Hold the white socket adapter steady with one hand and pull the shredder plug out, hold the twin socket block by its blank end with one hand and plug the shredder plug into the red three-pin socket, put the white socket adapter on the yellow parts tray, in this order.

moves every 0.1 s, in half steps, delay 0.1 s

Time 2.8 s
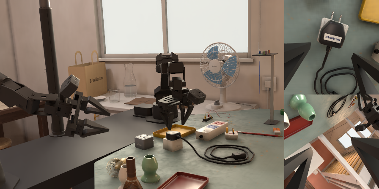C510 R478557474591535522492461592062 L527583530495600508576499564066

R554510542440418507500
R549516538440418510500
R541520534446426511500
R532522529454438512500
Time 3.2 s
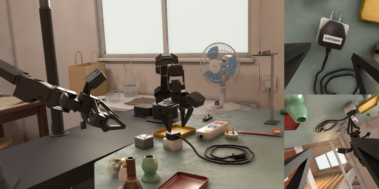C510 R486561481571553546451491586062 L527584530495599509577498564066

R522518523464452509500
R518510517473464508500
R513502510482476503500
R510496507
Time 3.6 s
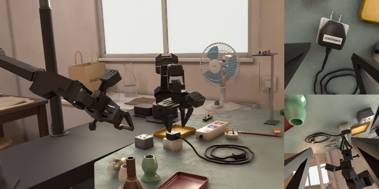C510 R488564483559562551436499577062 L527584530495599509577498564066

hold
hold
L498488497
L498476497494502499500
L494468499490502500500
